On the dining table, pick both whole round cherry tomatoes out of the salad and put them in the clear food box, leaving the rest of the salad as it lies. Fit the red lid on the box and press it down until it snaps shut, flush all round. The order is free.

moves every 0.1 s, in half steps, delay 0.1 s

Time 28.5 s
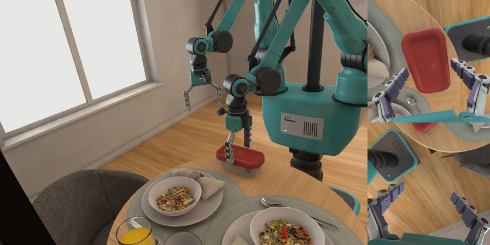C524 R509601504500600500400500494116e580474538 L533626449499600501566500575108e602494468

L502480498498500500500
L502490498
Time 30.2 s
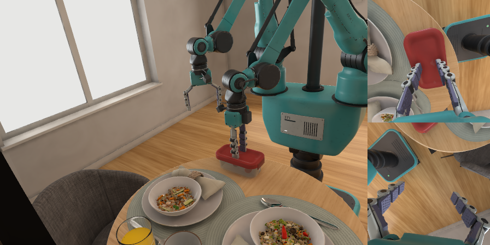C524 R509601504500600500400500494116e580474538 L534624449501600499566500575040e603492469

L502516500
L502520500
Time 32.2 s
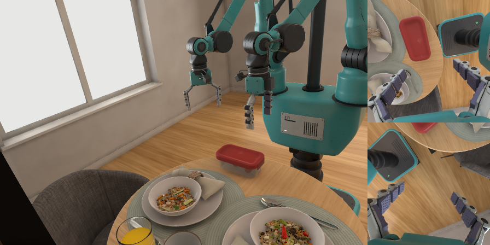C524 R509601504500600500400500494116e579474538 L551596446500600499566500575116e632477476

hold
hold
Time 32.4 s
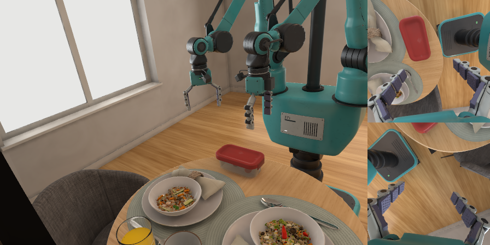C524 R509601504500600500400500494116e579474538 L551596446500600499566500575116e632477476

hold
hold
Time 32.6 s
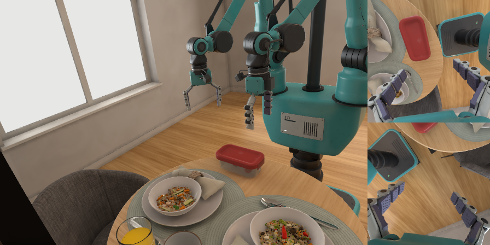C524 R509601504500600500400500494116e579474538 L552596446500600499566500575116e632477476

hold
hold
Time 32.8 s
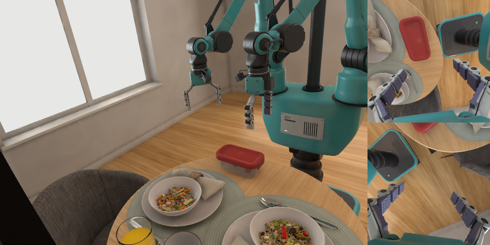C524 R509601504500600500400500494116e579474538 L551596446500600499566500575116e632477476

hold
hold
L502496500
done
